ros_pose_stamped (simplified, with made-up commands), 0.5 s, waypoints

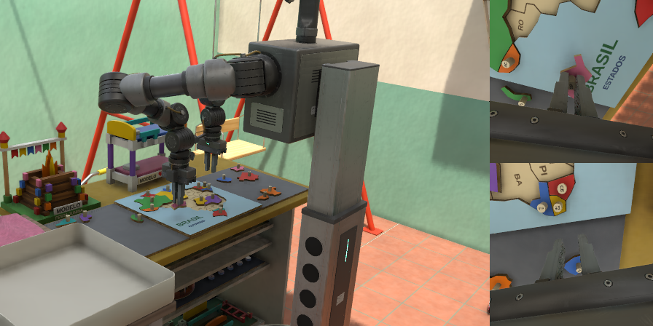R 490 -95 82, 0 -1 -100, 100 8 0, 21. L 344 226 82, 0 -1 -100, -100 -7 0, 10. Base. Camera -889 1477 798, 58 -75 -31, -78 -63 7
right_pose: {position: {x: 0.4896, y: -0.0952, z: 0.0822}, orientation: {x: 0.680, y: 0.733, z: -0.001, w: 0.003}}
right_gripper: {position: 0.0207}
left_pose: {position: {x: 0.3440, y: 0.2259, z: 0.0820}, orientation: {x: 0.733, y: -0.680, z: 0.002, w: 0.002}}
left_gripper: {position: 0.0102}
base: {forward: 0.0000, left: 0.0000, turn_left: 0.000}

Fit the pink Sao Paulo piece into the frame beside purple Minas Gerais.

right_pose: {position: {x: 0.4921, y: -0.1657, z: 0.0802}, orientation: {x: 0.699, y: 0.715, z: 0.001, w: 0.002}}
left_pose: {position: {x: 0.3390, y: 0.0892, z: 0.0800}, orientation: {x: 0.644, y: -0.765, z: 0.000, w: 0.001}}
left_gripper: {position: 0.0000}
base: {forward: 0.0001, left: 0.0000, turn_left: 0.000}
